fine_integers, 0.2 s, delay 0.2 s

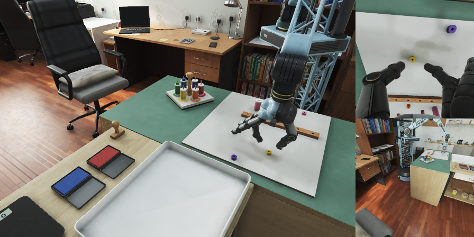R 538 629 851, 0 -1 -100, 68 -73 0, 48, tips 0 -37 176, 30 125 157, 0 34 178, -30 122 160. Base. Camera 1013 1183 1390, -19 -81 -56, -97 24 -2
53827,62876,85061,29133,11543,-129,4763,0,-3674,17583,3034,12462,15705,0,3419,17765,-3034,12173,15966,0,0,0

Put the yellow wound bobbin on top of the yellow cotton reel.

53614,63425,83678,29178,11592,-51,4770,0,-3687,17577,3034,12477,15734,0,3431,17758,-3034,12481,15667,-1,1,5
